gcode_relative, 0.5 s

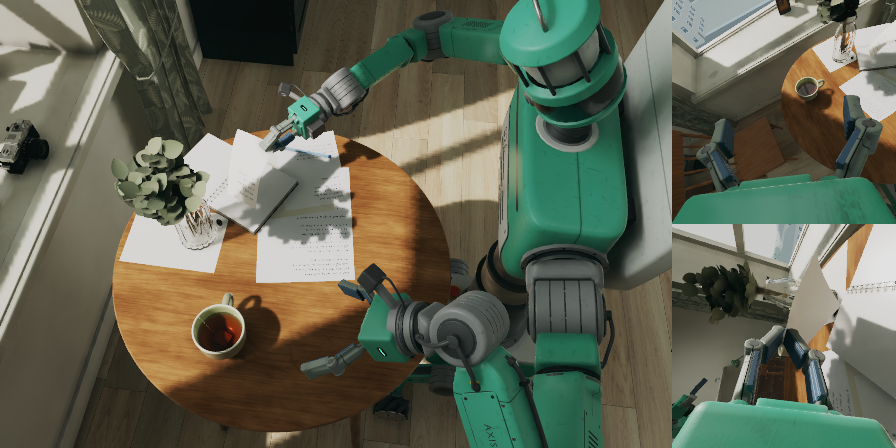R 585 -65 156, 64 76 -11, -4 -11 -99, 2. L 379 401 388, 81 -10 -57, -21 -97 -12, 116. Base. Camera 316 710 1184, 8 -51 -86, -99 -16 0

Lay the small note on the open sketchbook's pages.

T1 G91 G1 X10.5 Y5.7 Z-0.6 A1.3 B0.5 C-2.5 S0.0
T2 G91 G1 X-0.3 Y0.1 Z0.1
M100 (base) -0.1 0.1 0.0
